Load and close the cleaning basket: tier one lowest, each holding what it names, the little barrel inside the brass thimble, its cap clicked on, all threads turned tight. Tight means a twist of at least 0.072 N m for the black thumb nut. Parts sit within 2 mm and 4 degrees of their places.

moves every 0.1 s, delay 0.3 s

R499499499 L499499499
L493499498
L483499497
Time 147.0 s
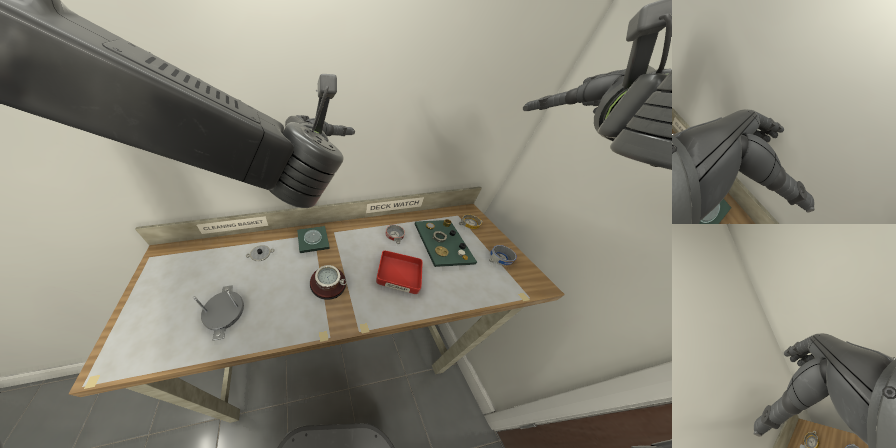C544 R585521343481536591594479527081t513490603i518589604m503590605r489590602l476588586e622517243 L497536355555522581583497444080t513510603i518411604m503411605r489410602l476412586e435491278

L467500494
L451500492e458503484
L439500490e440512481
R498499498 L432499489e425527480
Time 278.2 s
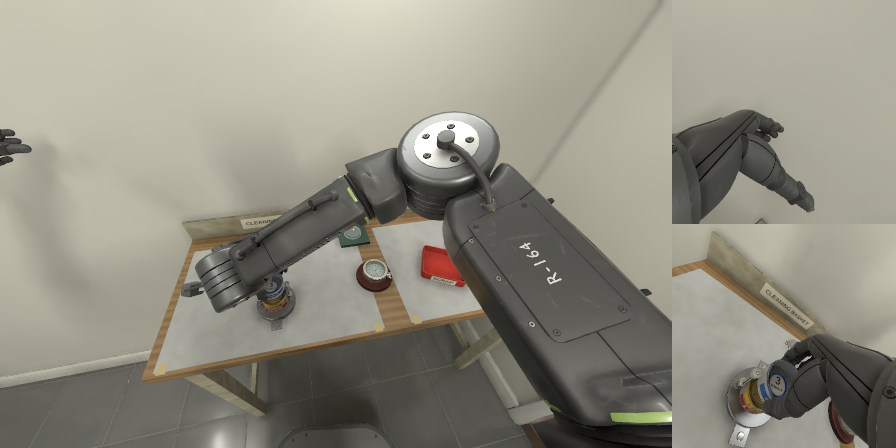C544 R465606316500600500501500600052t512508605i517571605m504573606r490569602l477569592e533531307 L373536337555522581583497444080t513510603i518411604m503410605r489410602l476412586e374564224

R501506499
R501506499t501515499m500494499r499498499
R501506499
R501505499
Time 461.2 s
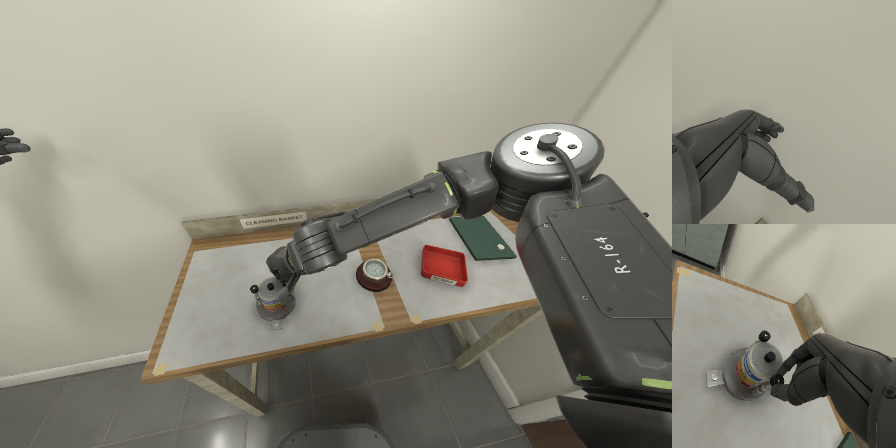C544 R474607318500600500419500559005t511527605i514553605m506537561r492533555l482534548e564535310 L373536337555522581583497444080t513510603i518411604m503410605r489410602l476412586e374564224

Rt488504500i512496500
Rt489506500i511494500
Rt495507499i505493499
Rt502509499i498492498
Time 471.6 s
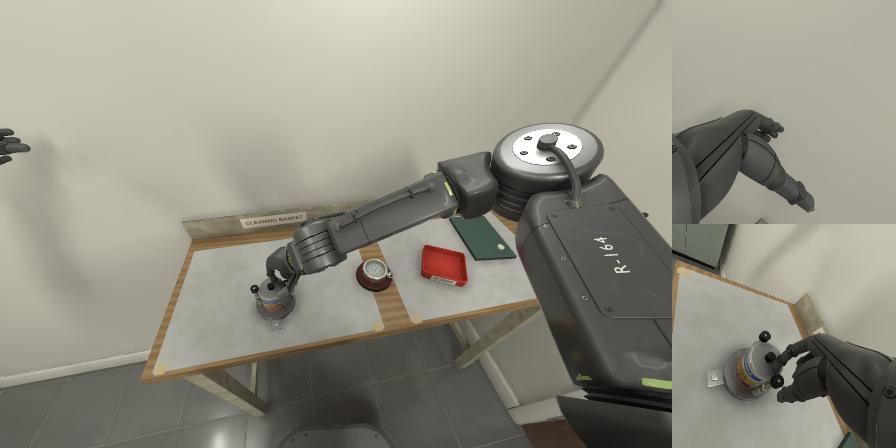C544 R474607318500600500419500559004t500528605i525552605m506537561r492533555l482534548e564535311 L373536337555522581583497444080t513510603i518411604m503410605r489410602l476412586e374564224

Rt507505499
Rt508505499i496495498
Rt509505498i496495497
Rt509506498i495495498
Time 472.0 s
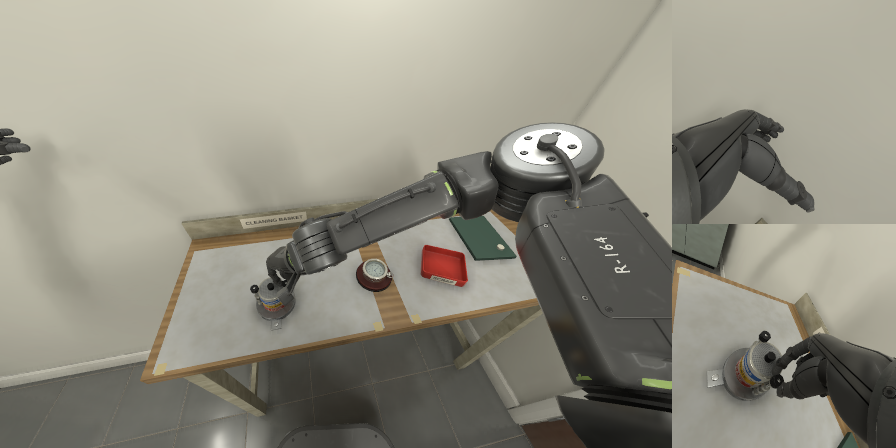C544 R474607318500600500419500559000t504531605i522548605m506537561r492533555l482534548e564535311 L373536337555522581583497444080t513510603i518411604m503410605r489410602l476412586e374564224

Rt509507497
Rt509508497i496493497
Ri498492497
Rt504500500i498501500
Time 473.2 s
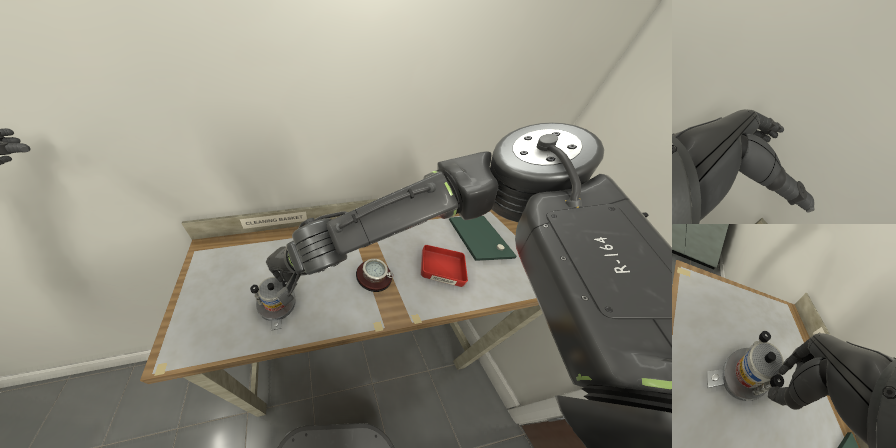C544 R474607318500600500419500559011t512523605i514557605m506537561r492533555l482534548e564535311 L373536337555522581583497444080t513510603i518411604m503410605r489410602l476412586e374564224

Rt506510499i496491498
Rt508510498i495490497
Rt508505500i496495499
Rt507504499
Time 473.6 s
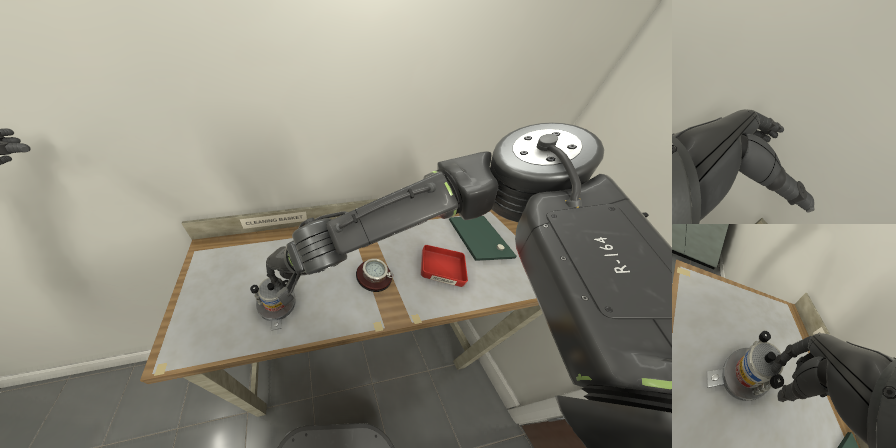C544 R474607318500600500419500559002t500529605i525551605m506537561r492533555l482534548e564535311 L373536337555522581583497444080t513510603i518411604m503410605r489410602l476412586e374564224

Rt508504499i496495498
Rt508505498i496495497
Rt509505498i496495497
Rt509506498i495495498
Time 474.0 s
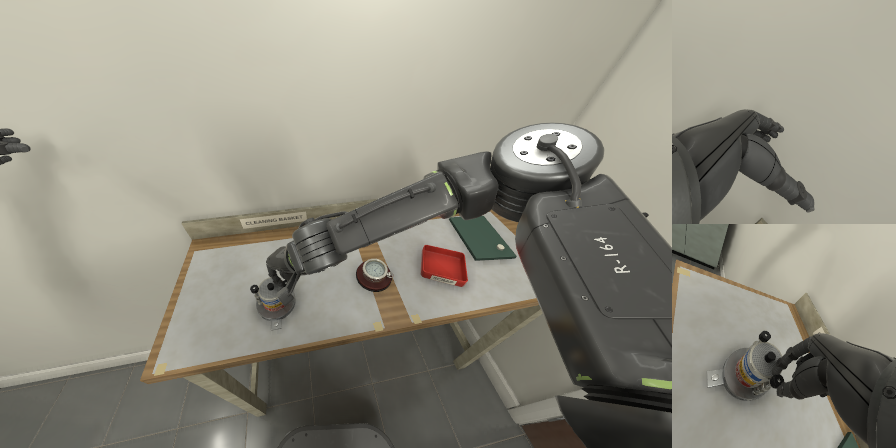C544 R474607318500600500419500559000t504531605i522548605m506537561r492533555l482534548e564535311 L373536337555522581583497444080t513510603i518411604m503410605r489410602l476412586e374564224

Rt509507498
Ri497493498
Rt507509497
Rt503499500i498502500
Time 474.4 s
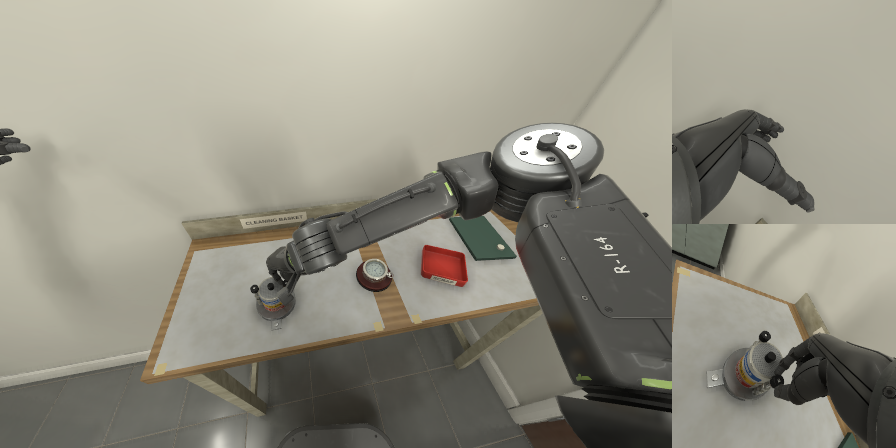C544 R474607318500600500419500559003t507528605i517551605m506537561r492533555l482534548e564535311 L373536337555522581583497444080t513510603i518411604m503410605r489410602l476412586e374564224

Rt503496500i499505500
Rt502496500
Rt497497500i504503500
Rt490500500i508500500
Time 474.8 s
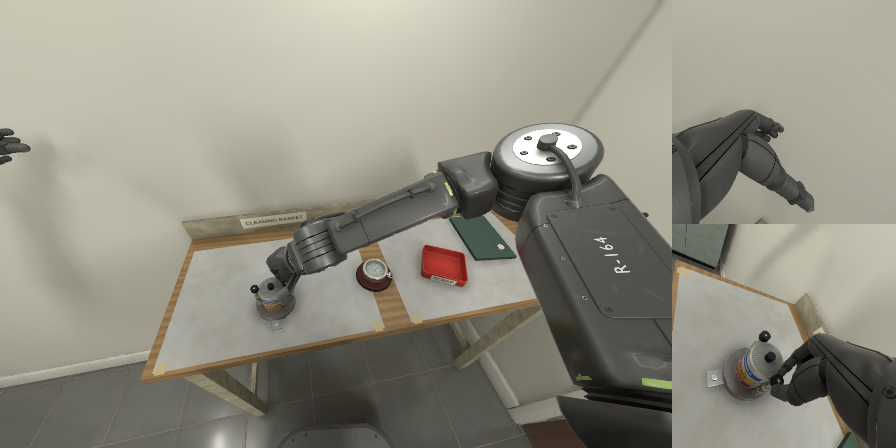C544 R474607318500600500419500559005t511527605i513552605m506537561r492533555l482534548e564535311 L373536337555522581583497444080t513510603i518411604m503410605r489410602l476412586e374564224

Rt487504500i511496500
Rt490507500i509494500
Rt497508499i504493499
Rt504509499i498491498
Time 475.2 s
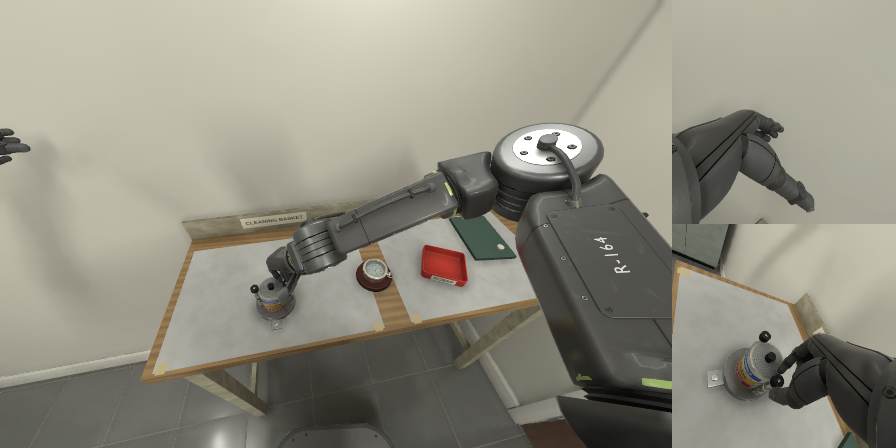C544 R474607318500600500419500559011t510523605i516557605m506537561r492533555l482534548e564535311 L373536337555522581583497444080t513510603i518411604m503410605r489410602l476412586e374564224

Rt508510499i495490498
Rt508505500i495494499
hold
R501500499t508504499i497496498
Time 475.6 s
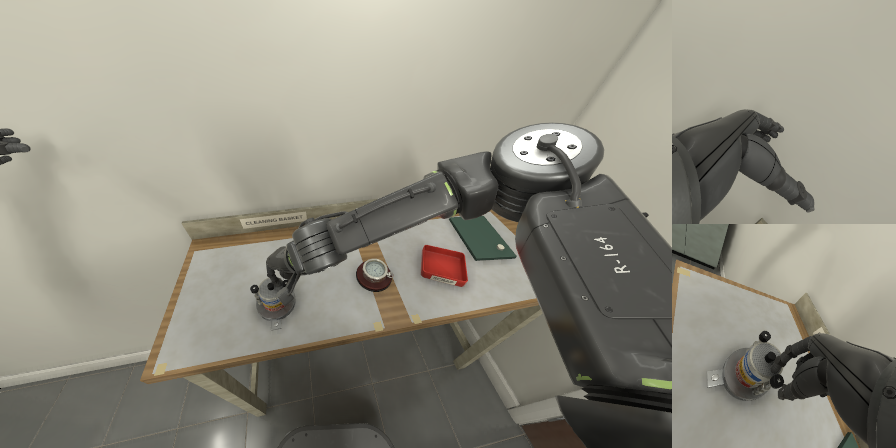C544 R474607318500600500419500559000t502531605i524549605m506537561r492533555l482534548e564535311 L373536337555522581583497444080t513510603i518411604m503410605r489410602l476412586e374564224

Ri497495498
Rt508505498i497495497
Rt508506498i496495497
Rt508506498
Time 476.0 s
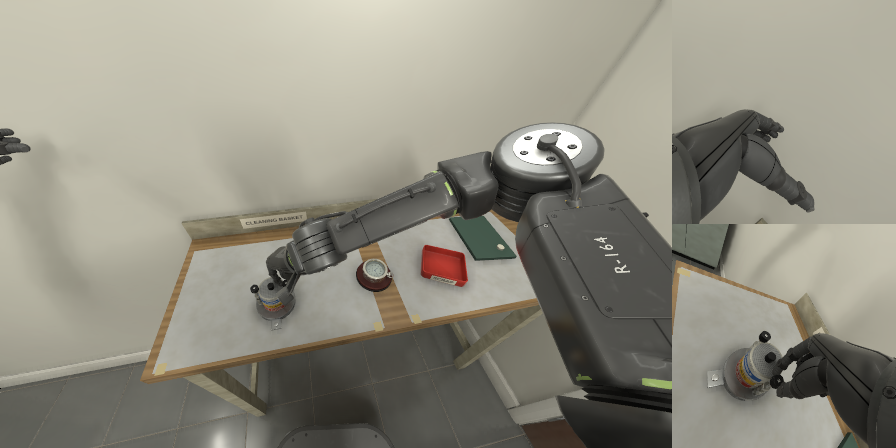C544 R474607318500600500419500559000t504531605i521549606m506537561r492533555l482534548e564535311 L373536337555522581583497444080t513510603i518411604m503410605r489410602l476412586e374564224

Rt508507498i497494498
Ri498494498
Rt503499500i499502500
Rt501496500i500504500
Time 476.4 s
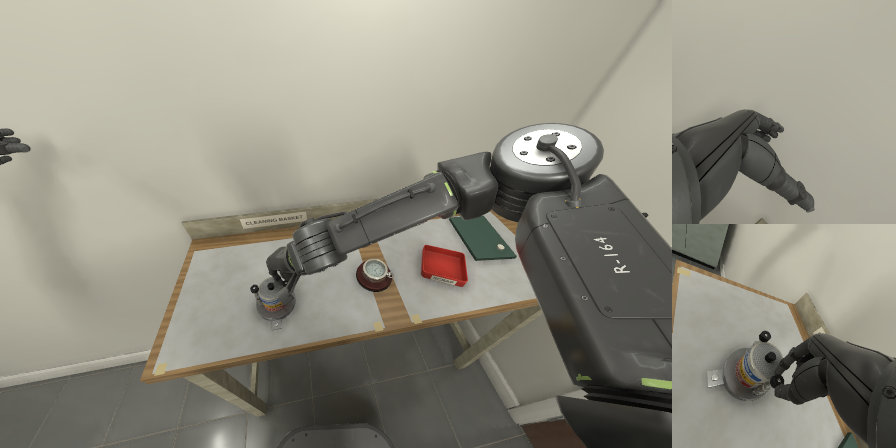C544 R474607318500600500419500559002t506529604i518551605m506537561r492533555l482534548e564535311 L373536337555522581583497444080t513510603i518411604m503410605r489410602l476412586e374564224

Rt501495500i501505500
Rt498497500i502503500
Rt494500500i505500500
Rt492503500i508497500
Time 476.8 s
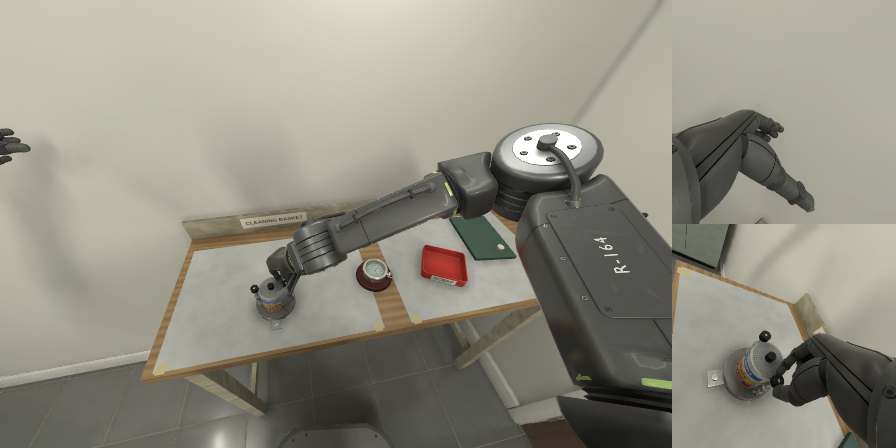C544 R474607318500600500419500558005t508527605i516553605m506537561r492533555l482534548e564535311 L373536337555522581583497444080t513510603i518411604m503410605r489410602l476412586e374564224

Rt492505500i508495500
Rt497506500i504494500
Rt502508500i498493499
Rt507509499i495491498
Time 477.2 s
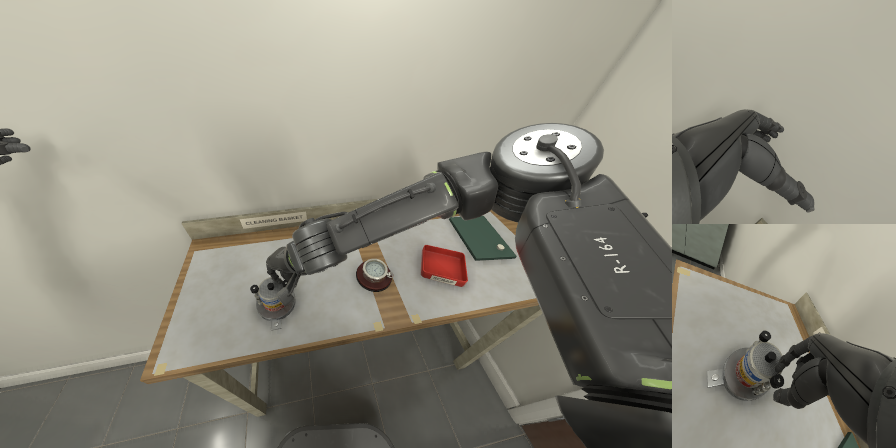C544 R474607318500600500419500559008t504525605i521555605m506537561r492533555l482534548e564535311 L373536337555522581583497444080t513510603i518411604m503410605r489410602l476412586e374564224

Rt508509499i495491498
Rt508505500i497495499
hold
Ri497496498
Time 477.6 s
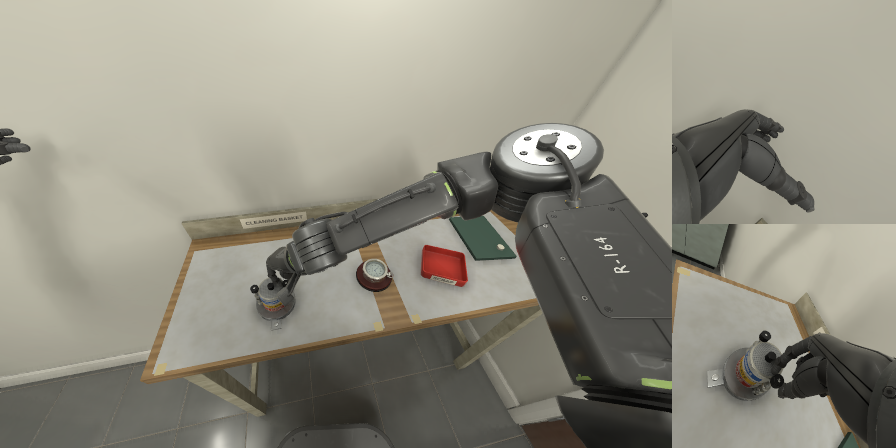C544 R474607318500600500419500559000t502532605i523548605m506537561r492533555l482534548e564535311 L373536337555522581583497444080t513510603i518411604m503410605r489410602l476412586e374564224

Rt507505499
hold
Rt507505499
hold
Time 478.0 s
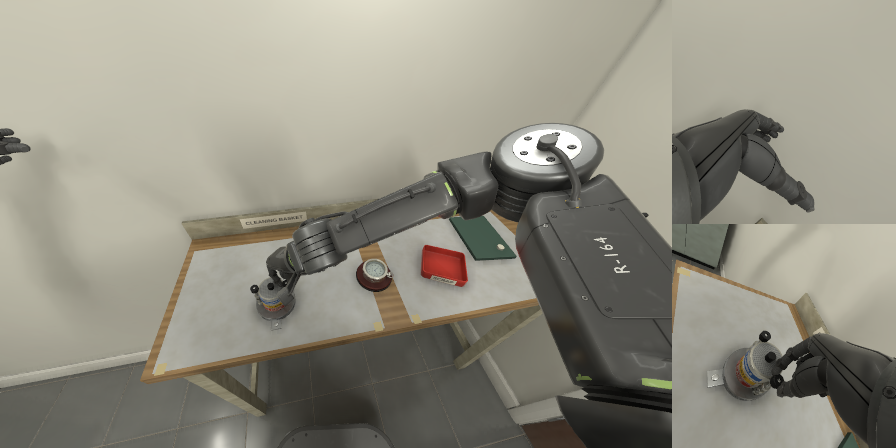C544 R474607318500600500419500559000t503532605i522548605m506537561r492533555l482534548e564535311 L373536337555522581583497444080t513510603i518411604m503410605r489410602l476412586e374564224

Rt507505499i497495498
hold
Rt499498500i501503500
Rt497496500i503504500
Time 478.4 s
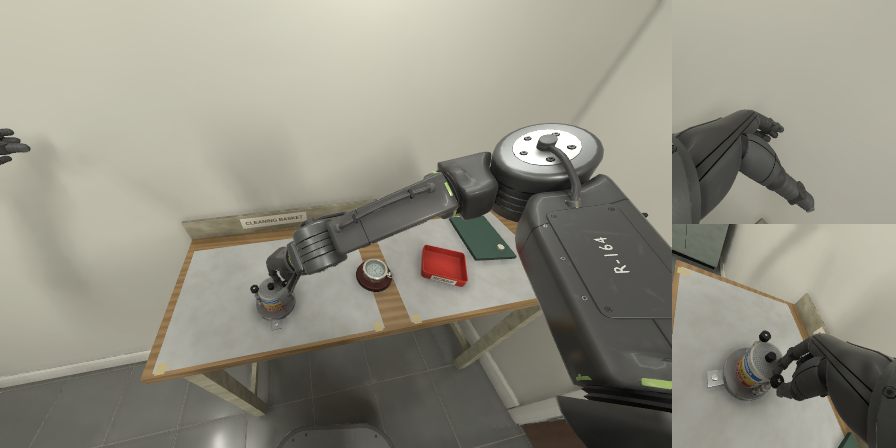C544 R474607318500600500419500558000t504531605i521549605m506537561r492533555l482534548e564535311 L373536337555522581583497444080t513510603i518411604m503410605r489410602l476412586e374564224

Ri504504500
Ri503502500
Rt498500500i503499500
Rt497502500
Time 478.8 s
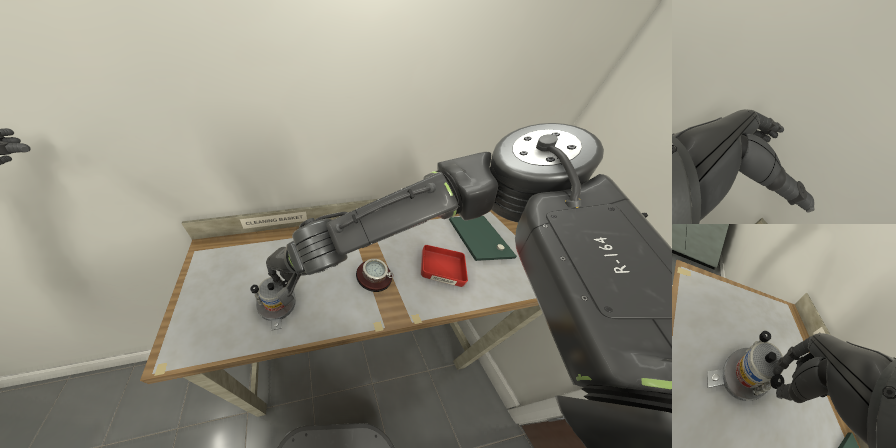C544 R474607318500600500419500558002t503529605i521551605m506537561r492533555l482534548e564535311 L373536337555522581583497444080t513510603i518411604m503410605r489410602l476412586e374564224

Rt498503500i501497500
Rt502505500i498495499
Rt507508499i496492498
Rt509509499i495491498
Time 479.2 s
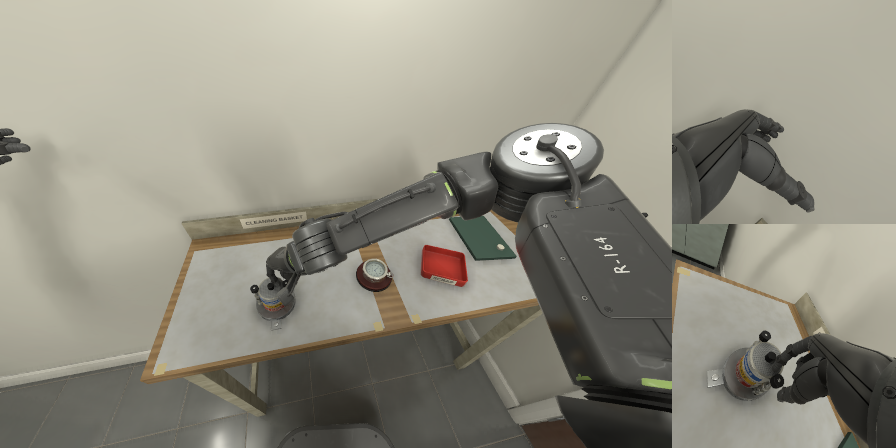C544 R474607318500600500419500559004t500527605i525552605m506537561r492533555l482534548e564535311 L373536337555522581583497444080t513510603i518411604m503410605r489410602l476412586e374564224

Rt508505500i496495499
hold
hold
hold
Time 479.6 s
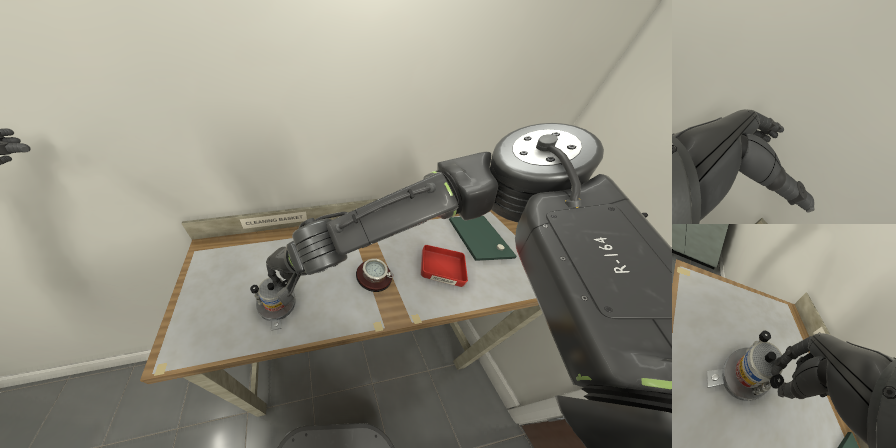C544 R474607318500600500419500559000t503533604i523547605m506537561r492533555l482534548e564535311 L373536337555522581583497444080t513510603i518411604m503410605r489410602l476412586e374564224

hold
Rt507505499
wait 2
Ri498495498
Rt504506499
Rt501501500i501499499
Rt497497500i504503500
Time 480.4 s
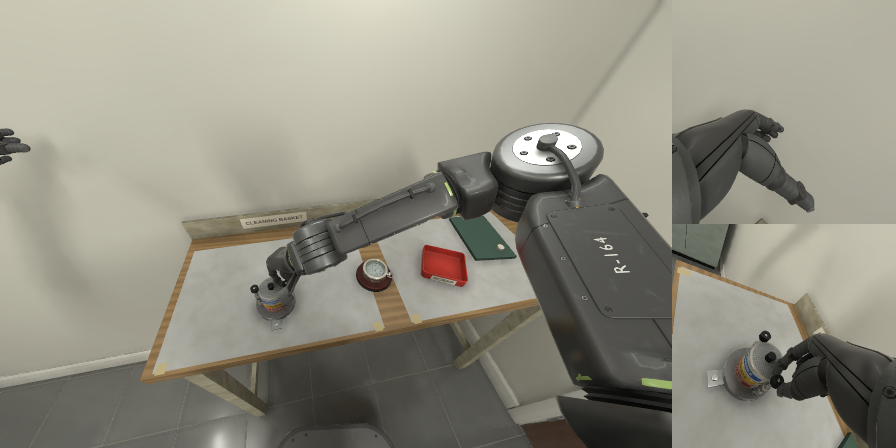C544 R474607318500600500419500558000t504532605i521548605m506537561r492533555l482534548e564535311 L373536337555522581583497444080t513510603i518411604m503410605r489410602l476412586e374564224

Rt498496500i504504500
Rt501494500i500506500
Rt506494500i494506500
Rt509494500i490505500
Rt501500500i499500500
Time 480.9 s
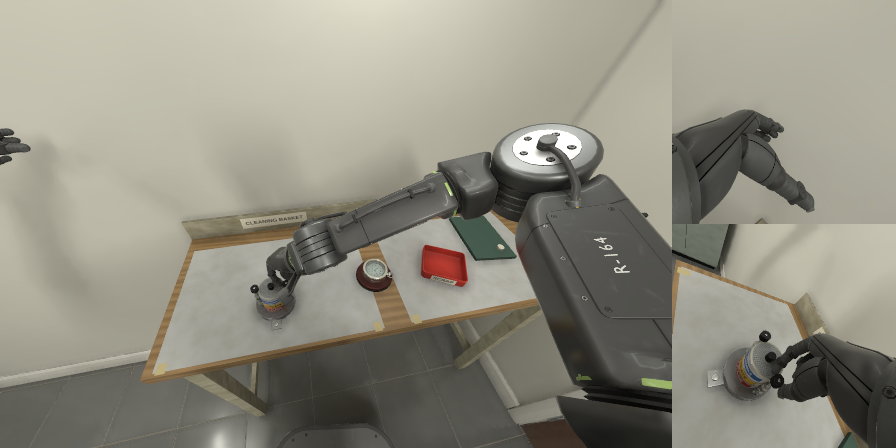C544 R474607318500600500419500559001t501530604i524551605m506537561r492533555l482534548e564535311 L373536337555522581583497444080t513510603i518411604m503410605r489410602l476412586e374564224

Rt500500501i499500500
Rt504498500i497500500m500500502r500501501l500500501
Rl500499502
Rt506508499i495501500
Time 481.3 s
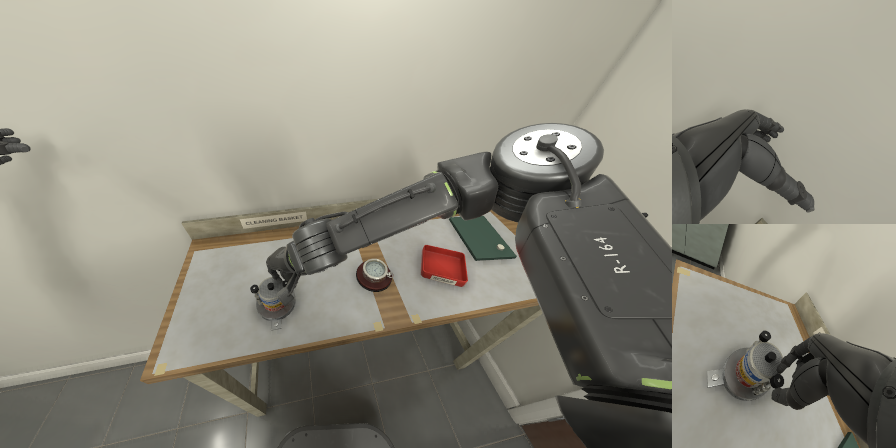C544 R474607318500600500419500559010t508524605i517556605m506537561r492533555l482534548e564535311 L373536337555522581583497444080t513510603i518411604m503410605r489410602l476412586e374564224

Rt502507499i497498500
Rt501506500i499497500
Rt501500500i500496500
Ri501496500
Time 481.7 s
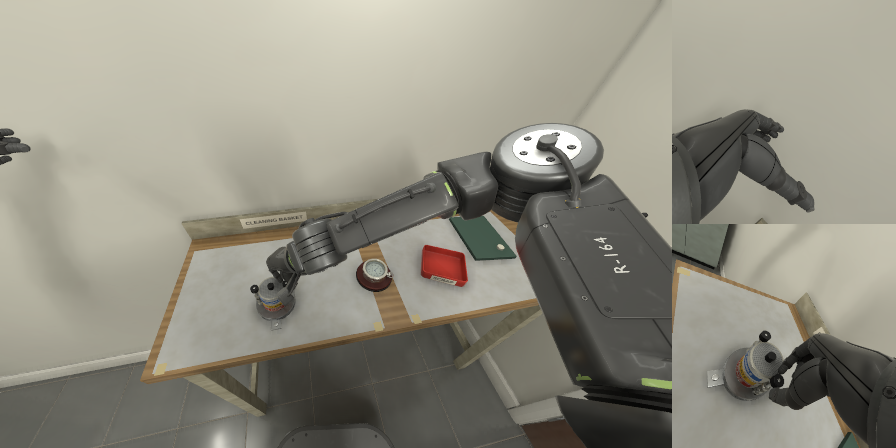C544 R474607318500600500419500559010t512524605i514556605m506537562r492534556l482533550e564535311 L373536337555522581583497444080t513510603i518411604m503410605r489410602l476412586e374564224

Rt500502499i500499500
Rt501514496i501491497m500500499r500500499l500500499
Rt503523491i503482493m500500497r500500497l500500498
Rt504528487i504476489l501500498
Rt504527488m500500497l501500498
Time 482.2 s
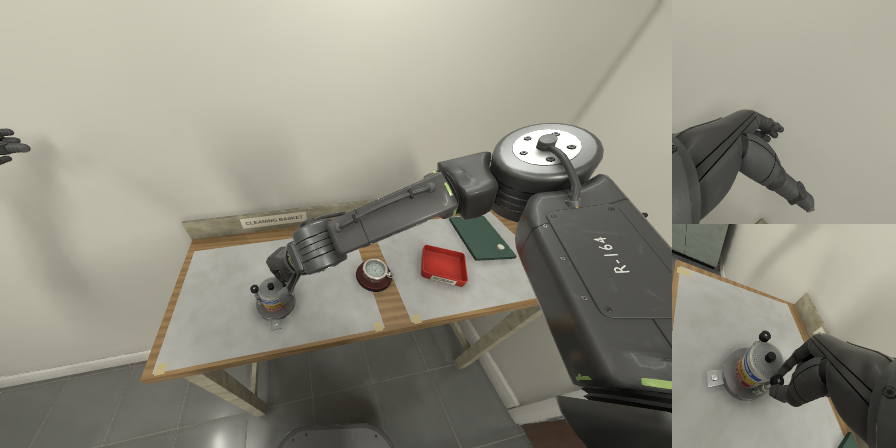C544 R474607318500600500419500559006t512526605i513553605m506537563r492534556l482533550e564535311 L373536337555522581583497444080t513510603i518411604m503410605r489410602l476412586e374564224

R500499499500505500500m500500497r500500498l501501498
R500499499500524500500r500500498
R500499499500545500500m500500497r500500498l500500498e471506503
R500499499500561500500t505526488r500500498l500500498e452495500
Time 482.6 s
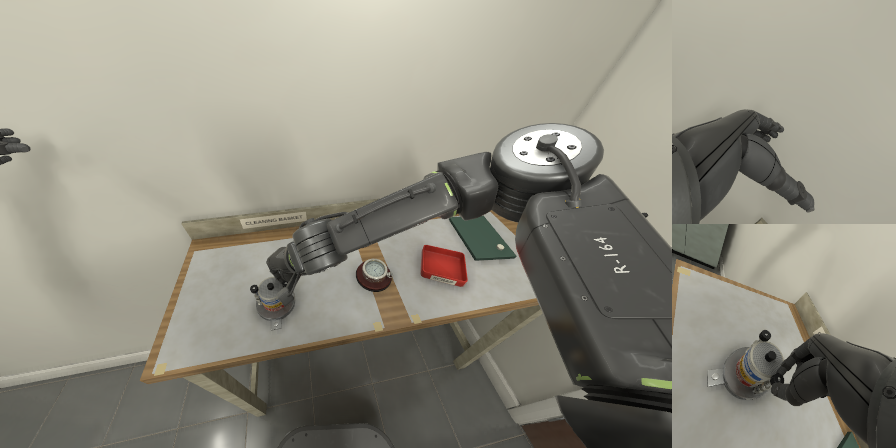C544 R474607318500600500419500559002t512529604i515552605m506537559r492534553l483533548e563535311 L373536337555522581583497444080t513510603i518411604m503410605r489410602l476412586e374564224

R500499499501563500500e440477493
R501499500502546500500t510526488m500500498r500500498l500500498
hold
Rt513526488m500500498r499501498l500501498
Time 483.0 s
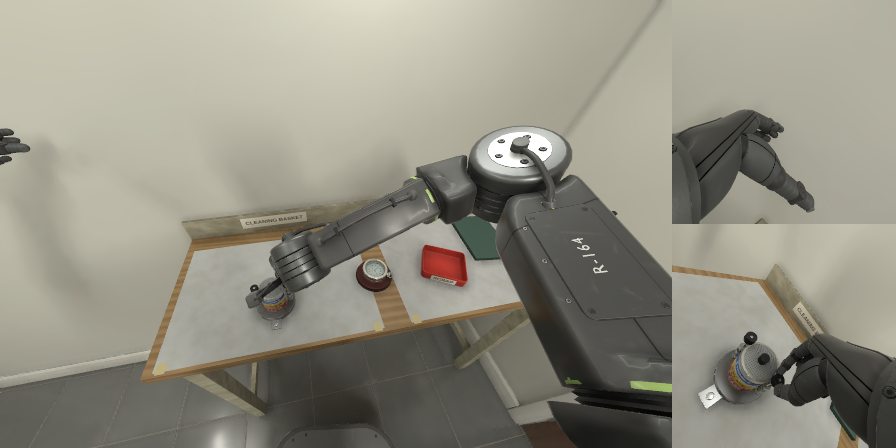C544 R474607318500600499456501590002t508530604i516551605m506537556r492534550l483533545e557536311 L373536337555522581583497445080t513510603i518411604m503410605r489410602l476412586e374564224

hold
Rt514526488m500501498
Rt512525488i501479490r500501499
Rt506513496i500490496m500501500
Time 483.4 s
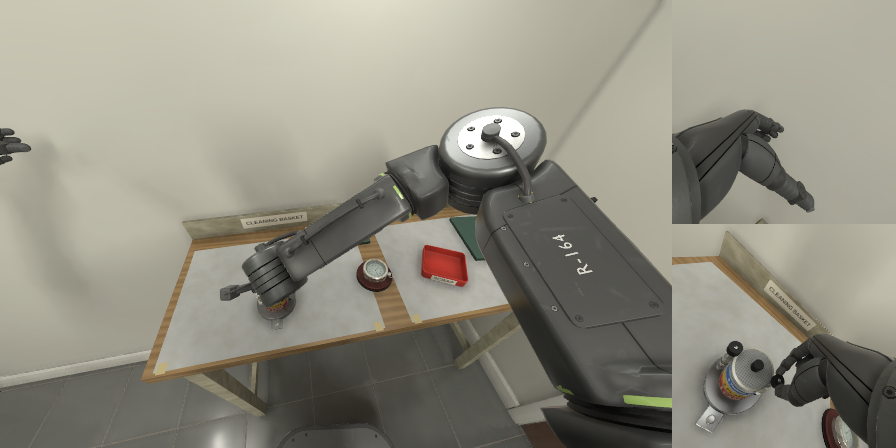C544 R475607318500600500485500599001t507530604i516551605m506537554r492534548l482534543e546530310 L373536337555522581583497444080t513510603i518411604m503410605r489410602l476412586e374564224

Rt499500500i501500500m500499501r500500501
Rt500499500i501501500r500499501
Rt500499500i500501500
Rt501499500i500502500
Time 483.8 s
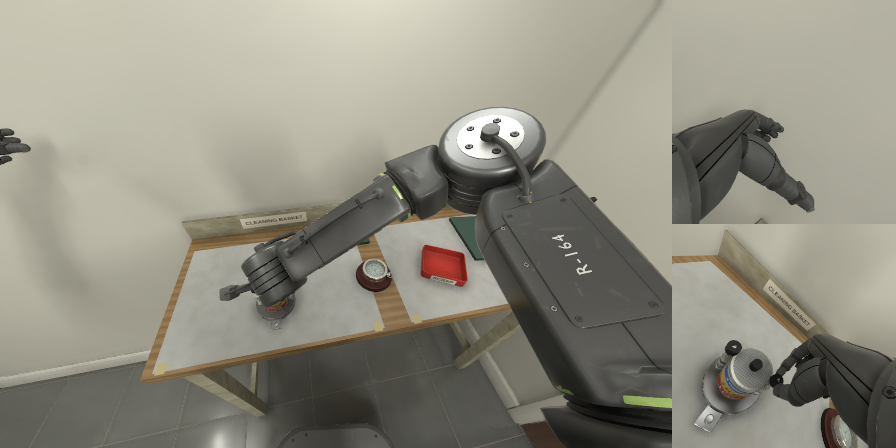C544 R474607318500600501485499599003t508529604i515551605m506538553r492535547l482534543e545530310 L373536337555522581583497444080t513510603i518411604m503410605r489410602l476412586e374564224

Rt501498499i500503500
hold
Ri500501500
Ri500498500
Rt502497501i499499500m500500504r500500502l500500502
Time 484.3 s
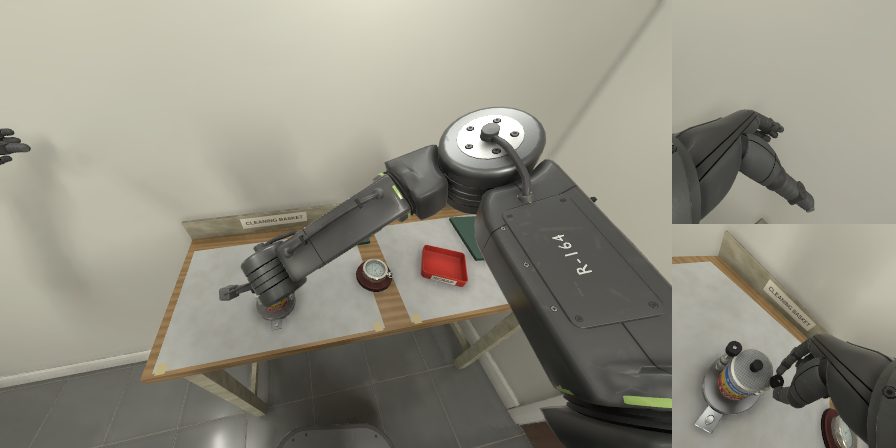C544 R474607318500600501485499599007t507526604i516554605m506537554r492534548l482534543e545530309 L373536337555522581583497444080t513510603i518411604m503410605r489410602l476412586e374564224

R501499499500487500500t503497501i497500500m500500505l500499503e509496500
R501499499499465500500t503498501i497502500m500499506r500499505l500499505
R501499499499445500500t503499500m500500505e539493500
R502499499500435500500r500500504l500499503
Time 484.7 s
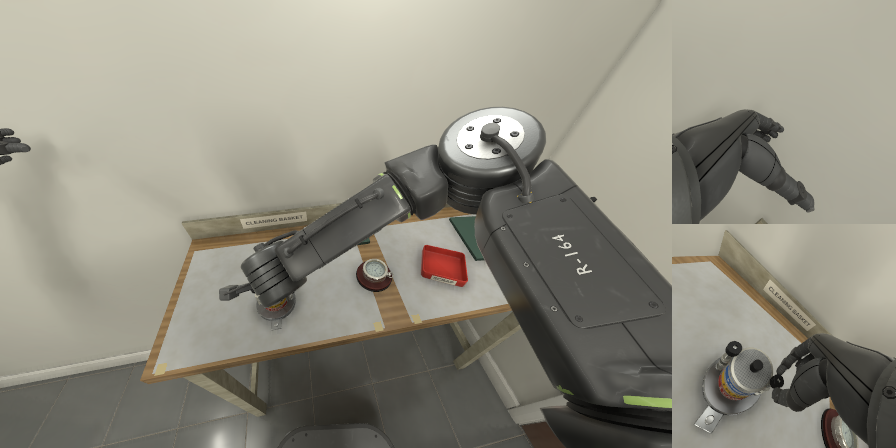C544 R474607318500600501485500599009t509524604i516554605m506537556r492534549l482534544e545530309 L373536337555522581583497444080t513510603i518411604m503410605r489410602l476412586e374564224

R502498499501445501500t501500500r500500502l500499502e536499499
R502498499501466501500l500500501
R501499500500485501500r500500501l501500501
Ri499500500m500500501
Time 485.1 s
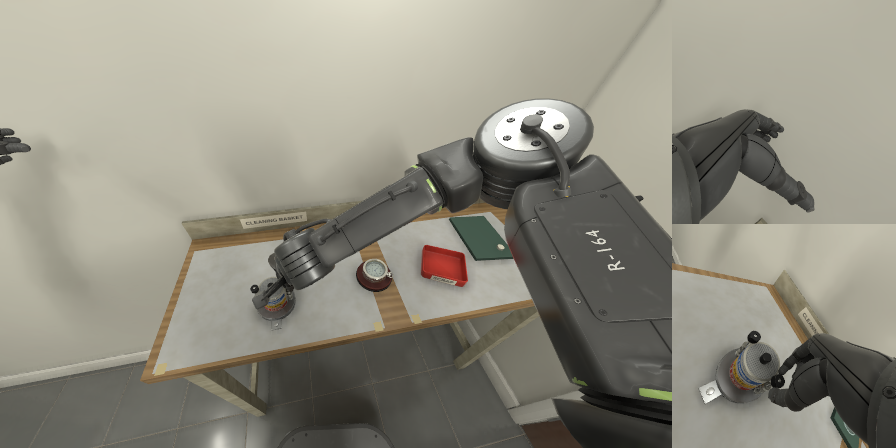C544 R474607318501600500433501574011t512522604i513556605m506536561r492534554l482533548e555528309 L373536337555522581583497444080t513510603i518411604m503410605r489410602l476412586e374564224

hold
R501499499
Rt500503500i500498500
Rt500505500i500496500
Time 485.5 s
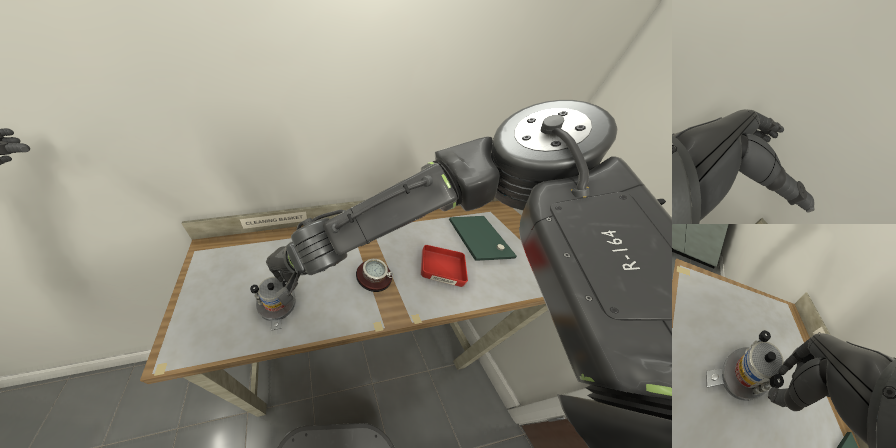C544 R474607318501600500419500558011t512522604i513556605m506536562r492534555l482533550e561529309 L373536337555522581583497444080t513510603i518411604m503410605r489410602l476412586e374564224

hold
Rt500504500i500496500
Rt500499500i500496500
Rt501505498i501495498
Rt502516495i503485495m500500498r500500498l500500499
Rt503525490i504478490m500500497l500500498
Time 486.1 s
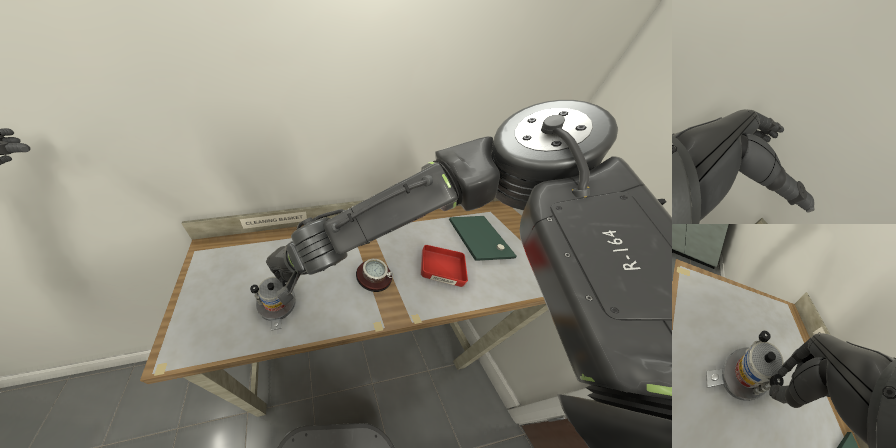C544 R474607318500600500419500559006t512526605i513553606m506536562r492534555l483533550e561529309 L373536337555522581583497444080t513510603i518411604m503410605r489410602l476412586e374564224

Rt503525489i504477489r500500497
Rt503525489i504476489m500500497l501500498
R500500498500505500500m500500497r500500498l501500498
R500500498500524500500r500500498
R501500499500545500500m500500497r500500498l500500498e473507503
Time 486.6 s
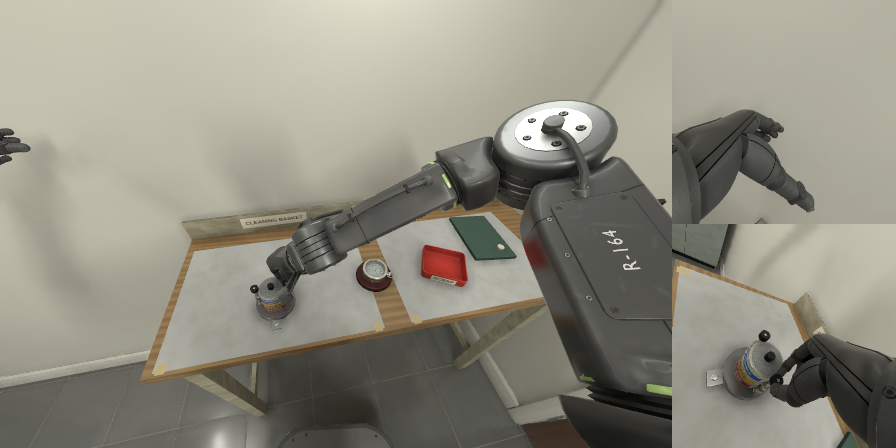C544 R474607318500600500419500559003t513528604i514551605m506537560r492534553l482533548e561529309 L373536337555522581583497444080t513510603i518411604m503410605r489410602l476412586e374564224

R501499499500561500500
R501499499501563500500m500500497r500500498l500500498e448495496
R501499499501545500500
R502499499502524500500e474490494
